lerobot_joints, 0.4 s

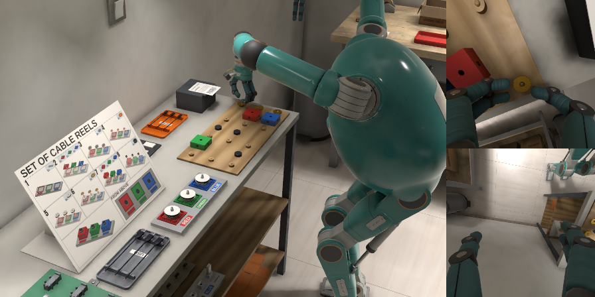R joints -61 99 115 97 110 -115 -75, 334 -509 274, 0 0 -100, 0 100 0, 126, tips 0 -75 146, 12 74 147, -12 74 147. L joints 132 14 -97 66 -69 75 34, 487 -150 35, 0 1 -100, 75 -67 0, 30, tips 0 24 130, 12 -23 131, -12 -23 130. Torso joints 374. Base. Camera 58 1808 1058, 21 -82 -53, -97 -25 0
{"right_j1.pos": -60.7, "right_j2.pos": 98.7, "right_j3.pos": 115.3, "right_j4.pos": 97.0, "right_j5.pos": 110.1, "right_j6.pos": -115.2, "right_j7.pos": -75.4, "right_grip.pos": 100, "right_thumb_x.pos": 0.0, "right_thumb_y.pos": -74.9, "right_thumb_z.pos": 145.6, "right_index_x.pos": 11.5, "right_index_y.pos": 73.6, "right_index_z.pos": 146.7, "right_middle_x.pos": -11.5, "right_middle_y.pos": 73.6, "right_middle_z.pos": 146.7, "left_j1.pos": 132.1, "left_j2.pos": 13.6, "left_j3.pos": -96.8, "left_j4.pos": 65.7, "left_j5.pos": -68.8, "left_j6.pos": 75.0, "left_j7.pos": 33.8, "left_grip.pos": 24, "left_thumb_x.pos": 0.0, "left_thumb_y.pos": 23.9, "left_thumb_z.pos": 129.5, "left_index_x.pos": 11.5, "left_index_y.pos": -23.2, "left_index_z.pos": 130.8, "left_middle_x.pos": -11.5, "left_middle_y.pos": -23.0, "left_middle_z.pos": 130.2, "t1.pos": 374.2, "forward.pos": 0.0, "left.pos": 0.0, "turn_left.pos": 0.0}

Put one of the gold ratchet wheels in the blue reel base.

{"right_j1.pos": -60.7, "right_j2.pos": 98.7, "right_j3.pos": 115.3, "right_j4.pos": 97.0, "right_j5.pos": 110.1, "right_j6.pos": -115.2, "right_j7.pos": -75.4, "right_grip.pos": 100, "right_thumb_x.pos": 0.0, "right_thumb_y.pos": -74.9, "right_thumb_z.pos": 145.6, "right_index_x.pos": 11.5, "right_index_y.pos": 73.6, "right_index_z.pos": 146.8, "right_middle_x.pos": -11.5, "right_middle_y.pos": 73.6, "right_middle_z.pos": 146.8, "left_j1.pos": 131.4, "left_j2.pos": 13.2, "left_j3.pos": -97.0, "left_j4.pos": 65.5, "left_j5.pos": -69.3, "left_j6.pos": 74.0, "left_j7.pos": 33.6, "left_grip.pos": 24, "left_thumb_x.pos": 0.0, "left_thumb_y.pos": 23.8, "left_thumb_z.pos": 129.6, "left_index_x.pos": 11.5, "left_index_y.pos": -23.3, "left_index_z.pos": 130.1, "left_middle_x.pos": -11.5, "left_middle_y.pos": -23.3, "left_middle_z.pos": 130.3, "t1.pos": 374.3, "forward.pos": -0.1, "left.pos": 0.2, "turn_left.pos": 0.0}
